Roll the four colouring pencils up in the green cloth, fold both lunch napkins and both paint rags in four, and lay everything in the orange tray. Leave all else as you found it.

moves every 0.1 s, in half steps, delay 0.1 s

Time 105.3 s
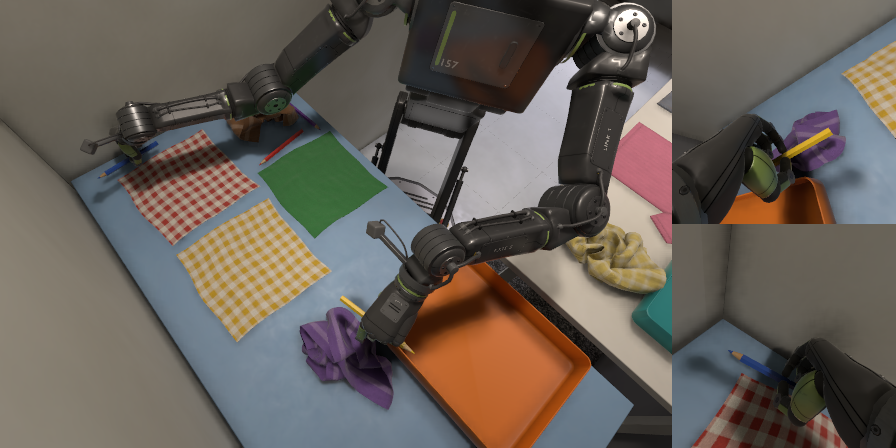C562 R380701401491599492432500573000t517535606i519556608m507545564r490542558l478541552e472654420 L530676290500600500562500579000t518465607i519444608m506456564r490458558l478459552e618637334

R524476501500496500500 L499500524
R538468500500492500500 L498502538500504500500
R548462499500492500500 L495502548500504500500
R554462500500492500500 L495504551500504500500
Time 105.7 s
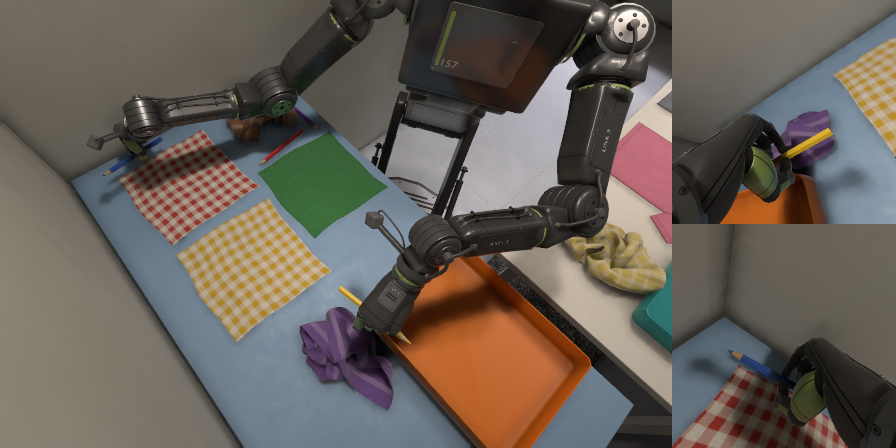C562 R386696401491599491429500570000t517535606i519556608m507545564r490542558l478541552e475658423 L529677296500600500564500577000t518465607i519444608m506456564r490458558l478459552e618639334

R556468498500492500500 L495506548500504500500
R548478499500488500500 L497506541500504500500
R541486500500484500500 L498504533501504502500
R536490499500480500500e517516530 L500504526501504502500
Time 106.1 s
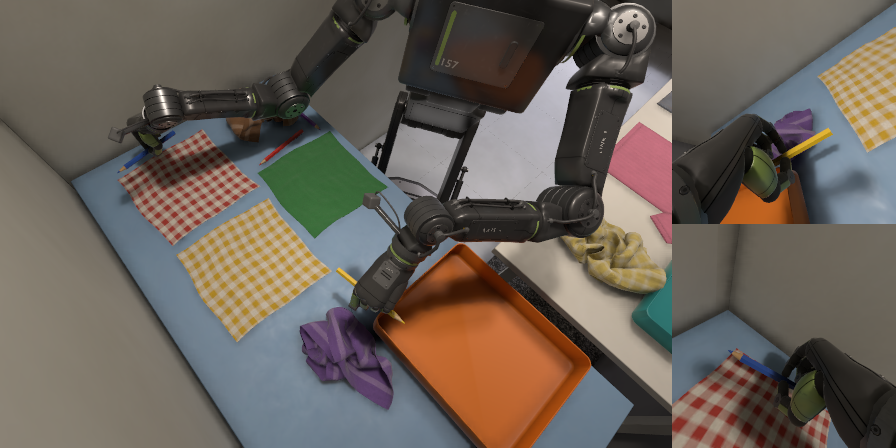C562 R397690400491599491423499564000t517535606i519556608m507545564r490542558l478541552e482665427 L527678305500600500566500575000t518465607i519444608m506456564r490458558l478459552e619642336

R534494498500476500500 L501504520500504500500
R540494498500474500500 L501502520500504500500
R548494499500476500500 L501502523500504500500
R551494499500476500500 L502504524500504500500
